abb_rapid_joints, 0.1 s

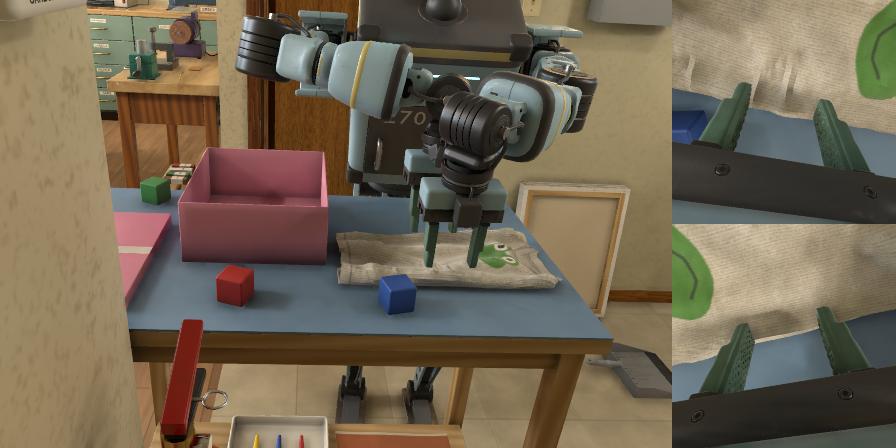R joints 131 17 -101 97 95 -80 74, 503 -30 44, 8 0 -100, 9 -100 0, 55. L joints 120 -8 -86 36 90 -96 -130, 618 -20 45, -8 0 -100, -8 100 1, 55. Torso joints 366. Base. Camera 1342 -192 434, -90 0 -43, -3 100 5
T_ROB_R: MoveAbsJ [130.8,17.1,-100.8,96.7,94.8,-80.3,73.6], vmax, fine, tool0;
T_ROB_R: g_MoveTo 54.7;
T_ROB_L: MoveAbsJ [120.1,-8.4,-85.7,36.3,89.9,-96.1,-130.4], vmax, fine, tool0;
T_ROB_L: g_MoveTo 54.5;
Set_torso [366.3];
Set_base [0.0,0.0,0.0];

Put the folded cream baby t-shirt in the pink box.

T_ROB_R: MoveAbsJ [130.8,17.1,-100.7,96.7,94.7,-80.2,73.6], vmax, fine, tool0;
T_ROB_L: MoveAbsJ [120.1,-8.5,-85.7,36.0,89.8,-96.0,-130.5], vmax, fine, tool0;
Set_base [-0.1,-0.1,0.0];
